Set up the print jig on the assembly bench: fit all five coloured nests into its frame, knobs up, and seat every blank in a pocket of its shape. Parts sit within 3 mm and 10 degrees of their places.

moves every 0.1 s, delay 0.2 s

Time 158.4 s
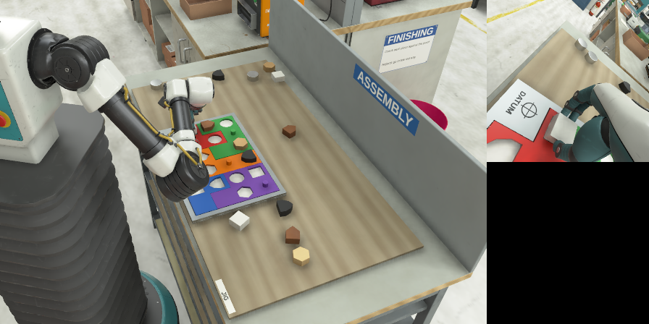C543 R458742551499600500462499593035t515522624i524572625m506571625r490542556l478542551e466699450

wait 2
R499500502
hold
R500500502
hold
R499499501
hold
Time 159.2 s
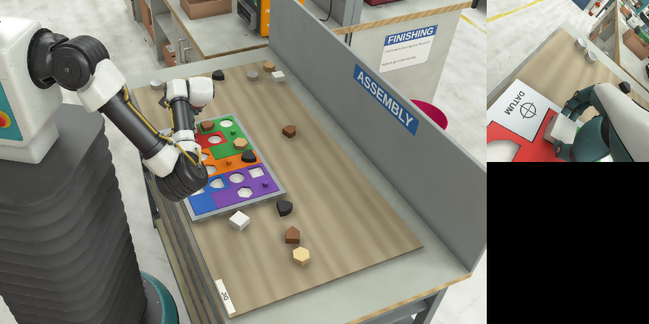C543 R458742552499600500463499593035t515522624i524572625m506571625r490542556l478542551e465699450

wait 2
R499500500501499500500
R500501500501498500500
R500502500
R499503501
R499504501
R499504501
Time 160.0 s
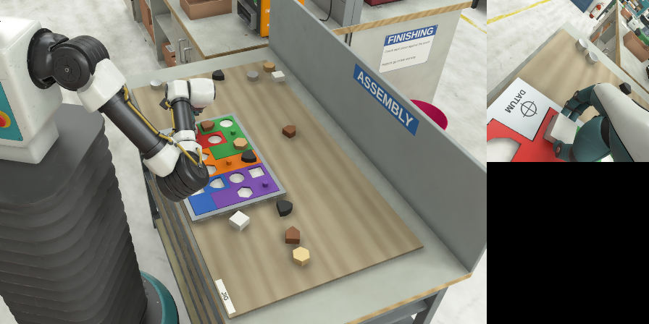C543 R458743551499600501461499592035t515522624i524572625m506571625r490542556l478542551e466699450

R498502501
R498501501
hold
hold
Rt500507499i500497499m500496499
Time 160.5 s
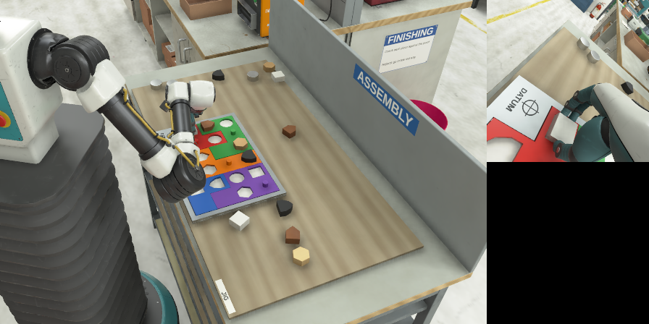C543 R458745552499600501461498592035t515522624i524572625m506571625r490542556l478542551e464700450

Rt500501500i500499500m500499500
Rt500498500i500502500m500502500
Rt500497500i500504500m500504500
Ri500503500m500503500
Rm500503500
R499497501t500499500r500498503l500500503
R499492501r500498506l500499504
R498486503t500499500r500498505l501498506
R495479508i500501500l500499503
